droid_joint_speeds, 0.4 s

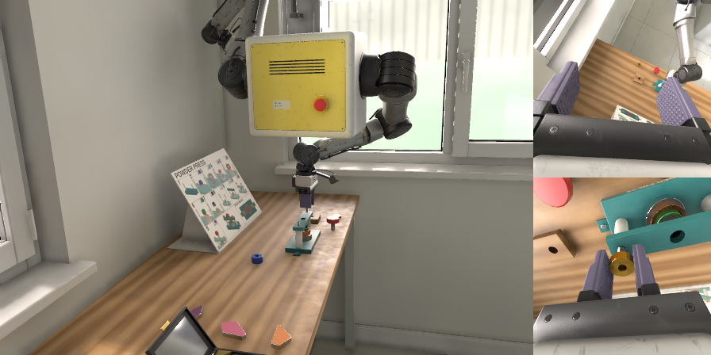R joints 65 -4 -121 116 -126 78 -142, 183 71 121, 0 0 -100, -100 -4 0, 27. L joints 150 -5 125 113 -111 -100 37, 419 361 615, 33 -75 -57, -91 -40 0, 94. Torso joints 535. Base. Camera -1312 -434 620, 89 39 -25, 39 -92 -4

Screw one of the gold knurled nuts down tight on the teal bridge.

[-0.03, 0.00, -0.04, -0.05, -0.04, -0.04, -0.02, 0.81, 0.00, 0.00, 0.00, 0.00, 0.00, 0.00, 0.00, 0.00, 0.000, 0.000, 0.000, 0.000]
